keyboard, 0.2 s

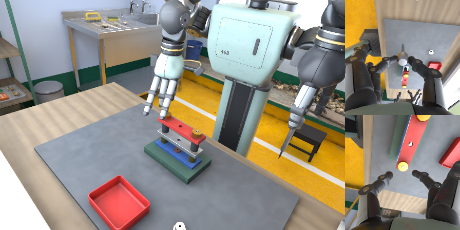R 14 329 589, 0 100 0, -34 0 -94, 43, tips 0 -31 145, 23 103 129, 0 29 147, -23 103 129. L 283 237 392, -1 100 0, -68 -1 -73, 20, tips 0 20 145, 23 -78 145, 0 -17 146, -23 -78 145. Base. Camera 532, 5 54 84, 100 -8 0

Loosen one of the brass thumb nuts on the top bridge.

R> f17 s2 e5 x9 thumb 0 4 0 middle 0 -4 0 L> x15
